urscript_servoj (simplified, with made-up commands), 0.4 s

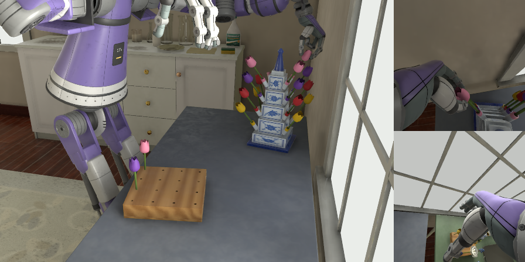R joints 105 64 -53 84 -115 92 -154, 538 -430 526, 0 0 -100, 97 -26 0, 96, tips 15 -12 123, 21 106 124, 4 106 125, -13 107 122. L joints 78 58 -40 67 65 -85 35, 551 447 335, -17 -33 -93, -83 -47 31, 23, tips 15 -26 124, 24 -64 125, 7 -63 126, -10 -40 64. Torso joints 495. Base. Camera 836 -944 622, -43 81 -40, 88 47 1
right: servoj([1.8297, 1.1128, -0.9180, 1.4611, -2.0049, 1.6119, -2.6836])
right: rq_move(0)
right: set_thumb([0.015, -0.012, 0.123])
right: set_index([0.021, 0.106, 0.124])
right: set_middle([0.004, 0.106, 0.125])
right: set_ring([-0.013, 0.107, 0.122])
left: servoj([1.3670, 1.0077, -0.7034, 1.1779, 1.1312, -1.4798, 0.6052])
left: rq_move(195)
left: set_thumb([0.015, -0.026, 0.124])
left: set_index([0.024, -0.064, 0.125])
left: set_middle([0.007, -0.063, 0.126])
left: set_ring([-0.010, -0.040, 0.064])
set_torso([0.495])
set_base([0.000, 0.000, 0.0000])

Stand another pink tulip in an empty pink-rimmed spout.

left: servoj([1.3672, 1.0058, -0.7039, 1.1761, 1.1306, -1.4784, 0.6043])
left: rq_move(189)
left: set_thumb([0.015, -0.025, 0.124])
left: set_index([0.024, -0.066, 0.125])
left: set_middle([0.007, -0.065, 0.126])
left: set_ring([-0.010, -0.040, 0.065])
